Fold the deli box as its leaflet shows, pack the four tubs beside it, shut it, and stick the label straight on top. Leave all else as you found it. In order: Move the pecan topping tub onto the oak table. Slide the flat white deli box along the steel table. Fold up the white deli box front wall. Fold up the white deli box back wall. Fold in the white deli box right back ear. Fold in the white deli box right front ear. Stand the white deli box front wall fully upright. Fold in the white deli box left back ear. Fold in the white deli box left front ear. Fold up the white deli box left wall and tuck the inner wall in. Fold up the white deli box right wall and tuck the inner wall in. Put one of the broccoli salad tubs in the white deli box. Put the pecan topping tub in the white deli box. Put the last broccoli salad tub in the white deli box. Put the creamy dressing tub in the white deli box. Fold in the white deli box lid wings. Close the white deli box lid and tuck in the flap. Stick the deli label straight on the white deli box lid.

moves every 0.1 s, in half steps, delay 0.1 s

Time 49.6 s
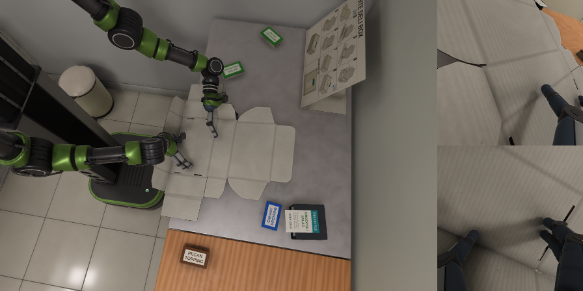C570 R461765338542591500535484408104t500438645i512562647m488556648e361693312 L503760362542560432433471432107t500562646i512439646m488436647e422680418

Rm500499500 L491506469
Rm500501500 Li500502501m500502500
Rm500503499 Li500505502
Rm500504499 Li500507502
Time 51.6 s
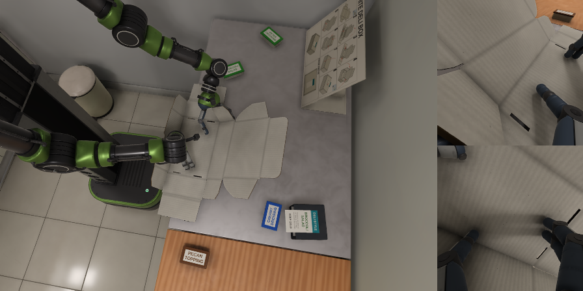C570 R463765338511599498536494407107t500437646i512562647m488561646e379691314 L495761366530556423405509469093t500554645i512438645m488447647e425679418

Rm500502502 L458504513507532469500i500514502
Rt500499500 L458508512507530471500i500516502
Rt500502500m500500501 L463512508507528473500i500519503
Rt500507501i500497500m500496500 L471520505509524477500i500520503
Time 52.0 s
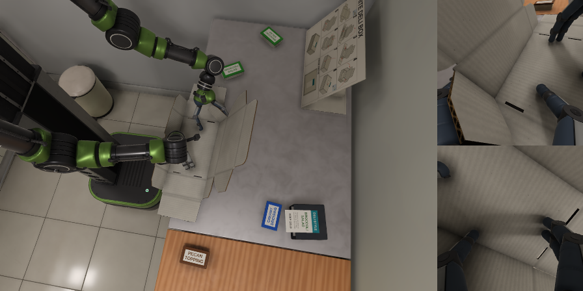C570 R463765338511599499536495407107t500438646i512562648m488561647e380691314 L490762369527554421404524484093t500554645i512438644m488447647e419682419

Rt500511502i500494501m500493501 L482526502508518481500i500520502
Rt500510502i500494500 L488530503508514485500t500503500i500516502
Rt500508502i500497500m500494501 L492528501t500505500
Rt500506502i500500499m500496501 Lt500507500
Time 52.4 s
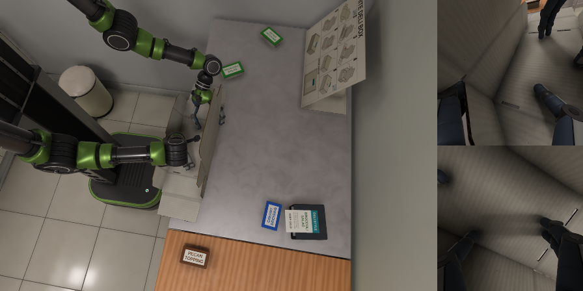C570 R463766338511599502536498407105t500437645i512557648m488561646e381690314 L487762369524552418406533493082t500548645i512450646m488447647e418683419

Rt500504501i500502499m500497501 Lt500509500i500509501
Rt500503501m500498501 Lt500510500i500509501
Ri500503499m500499501 Lt500511499i500508501
Rt500503501 Lt500512499i500507501
Lt500513499
R498530498 Lt500515499i500506502
